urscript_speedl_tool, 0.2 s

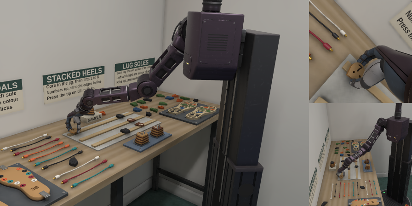R -356 572 1328, 0 100 0, -84 0 54, 41, tips 13 13 105, 20 66 106, 5 66 105, -8 34 52, -17 33 47. Base. Camera 601, 2 30 95, 100 -5 0

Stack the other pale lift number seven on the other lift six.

speedl(in_tool([-0.068, -0.088, -0.061, 0.00, 0.00, 0.00]), a=5)
rq_move(171)
set_thumb([0.000, 0.000, 0.000])
set_index([0.000, 0.000, 0.000])
set_middle([0.000, 0.000, 0.000])
set_ring([0.000, 0.000, 0.000])
set_little([-0.002, 0.001, -0.005])
set_base([0.000, 0.000, 0.00])
